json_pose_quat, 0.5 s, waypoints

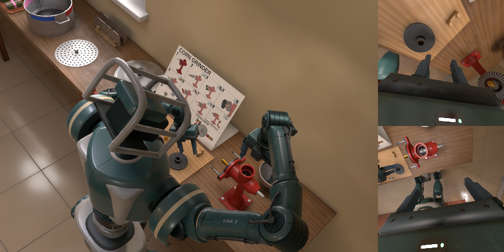R 340 -241 1208, 0 0 -100, 0 -100 0, 110. L 383 86 894, 0 -38 -92, 51 -80 33, 48. Base. Camera -320 -521 2154, 48 43 -76, 74 -66 10
{"right": {"position": [0.340, -0.241, 1.208], "rotation": [0.000, 1.000, -0.001, 0.000], "gripper": 0.110}, "left": {"position": [0.383, 0.086, 0.894], "rotation": [0.189, 0.946, 0.258, -0.050], "gripper": 0.048}, "base": [0.000, 0.000, 0.000]}

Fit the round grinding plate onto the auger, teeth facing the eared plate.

{"left": {"position": [0.368, 0.115, 0.854], "rotation": [-0.007, 0.965, 0.263, -0.001]}}
